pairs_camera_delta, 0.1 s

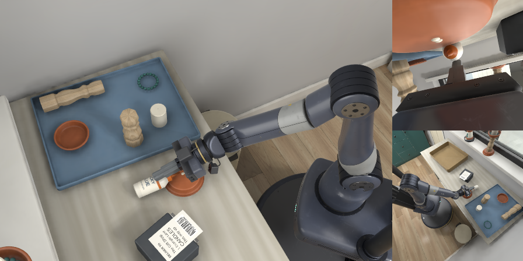R -103 122 1110, -88 48 8, 38 79 -49, 0. Base. Camera 1080, 2 -52 -85

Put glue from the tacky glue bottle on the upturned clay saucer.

position x=+0 y=-14 z=-21 rotation rx=+3.1 ry=+1.0 rz=+2.9 | base forward=+0 left=+0 turn_left=+0.0
